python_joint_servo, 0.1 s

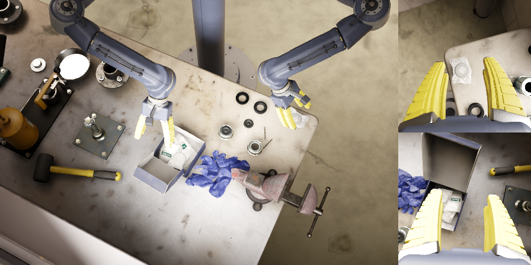R joints 94 22 -110 94 -149 82 72, 740 -100 134, 58 -10 -81, -20 -98 -2, 89. L joints 92 49 -115 113 -159 108 97, 577 393 74, 26 48 -84, 87 -49 0, 78. Camera 1216 182 1541, -34 -9 -93, -12 99 -5
right.servo_j([1.643, 0.380, -1.916, 1.632, -2.606, 1.436, 1.257])
right.gripper.move(0.089)
left.servo_j([1.602, 0.854, -2.014, 1.969, -2.776, 1.881, 1.698])
left.gripper.move(0.078)

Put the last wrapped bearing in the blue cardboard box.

right.servo_j([1.653, 0.511, -1.904, 1.716, -2.598, 1.305, 1.144])
right.gripper.move(0.110)
left.servo_j([1.569, 0.854, -2.011, 1.945, -2.783, 1.887, 1.738])
left.gripper.move(0.082)
